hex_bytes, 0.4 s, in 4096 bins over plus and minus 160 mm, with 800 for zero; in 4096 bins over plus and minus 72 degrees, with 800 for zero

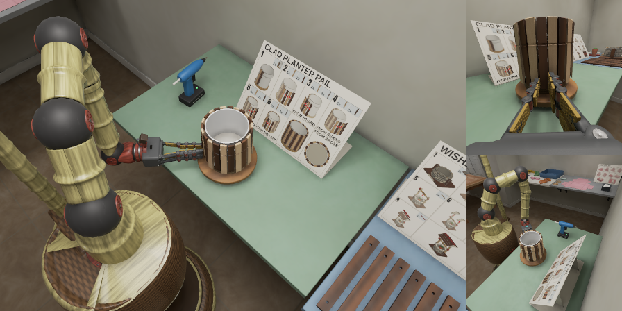R -122 932 641, 100 3 7, 7 0 -100, 19. Base. Camera 1001, 0 83 55, 100 0 0

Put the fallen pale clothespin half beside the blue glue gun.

800800800800800800BF4800800800
